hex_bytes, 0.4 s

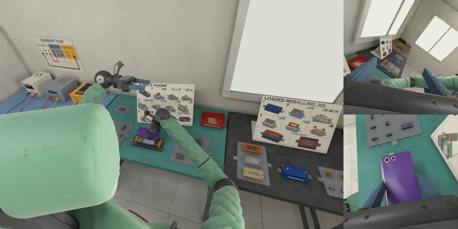R -189 830 755, -53 83 17, 29 0 96, 74. L -149 450 722, 99 12 -11, -6 -32 -94, 110. Base. Camera 916, -3 67 74, 100 4 0

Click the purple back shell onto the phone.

75C70B8D68008008006A27FF7FA7FF800800800000800800800
